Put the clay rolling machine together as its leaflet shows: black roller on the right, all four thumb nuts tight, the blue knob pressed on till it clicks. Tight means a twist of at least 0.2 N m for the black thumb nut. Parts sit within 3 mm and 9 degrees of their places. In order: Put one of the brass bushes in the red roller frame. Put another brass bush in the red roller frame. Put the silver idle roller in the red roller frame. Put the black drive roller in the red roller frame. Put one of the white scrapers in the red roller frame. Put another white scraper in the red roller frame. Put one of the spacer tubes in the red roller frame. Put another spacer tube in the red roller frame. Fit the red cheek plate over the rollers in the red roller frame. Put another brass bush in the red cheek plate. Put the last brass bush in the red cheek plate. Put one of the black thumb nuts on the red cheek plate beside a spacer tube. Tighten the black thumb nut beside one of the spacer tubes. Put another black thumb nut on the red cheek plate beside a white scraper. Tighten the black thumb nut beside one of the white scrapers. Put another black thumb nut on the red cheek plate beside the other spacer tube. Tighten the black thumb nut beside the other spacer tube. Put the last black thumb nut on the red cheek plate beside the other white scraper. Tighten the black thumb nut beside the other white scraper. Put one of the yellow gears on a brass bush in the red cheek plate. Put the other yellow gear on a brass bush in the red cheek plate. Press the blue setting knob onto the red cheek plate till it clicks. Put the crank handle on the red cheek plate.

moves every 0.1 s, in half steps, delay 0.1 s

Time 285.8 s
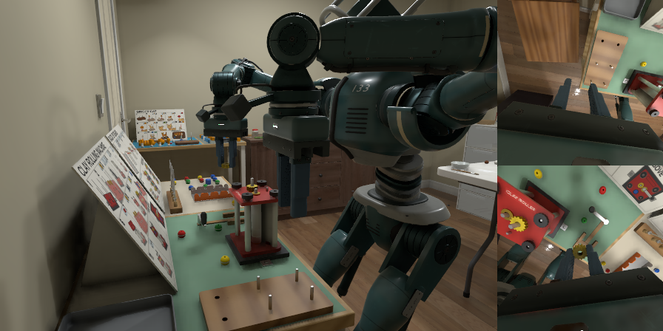C512 R489547455501600500405501530024e494480528 L515539354501600500472500596033e589488343

R555476402499454498500e509488408
R558482402497454499500
R556494406498456501500
R543518427500466500500
R528538451499476498500
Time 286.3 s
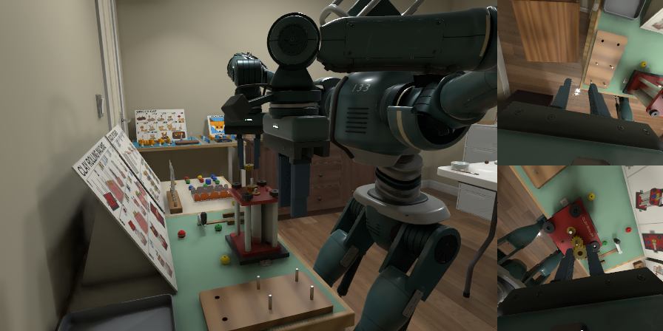C512 R503545431501600500400501492024e497481504 L515540354501600500472500596033e589488343

R512542478497488499500
R504530495
R501516502
hold
hold
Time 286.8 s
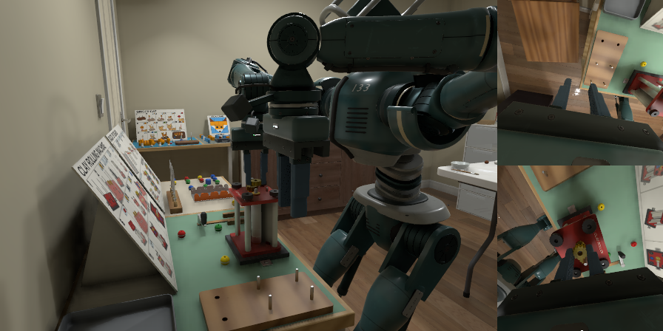C512 R505551428501600499401501486024e497484502 L515539354501600500472500596033e589488343

R500500500
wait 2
R500502500
R499506498
R499512498
R500514500
R500514500
R500512500
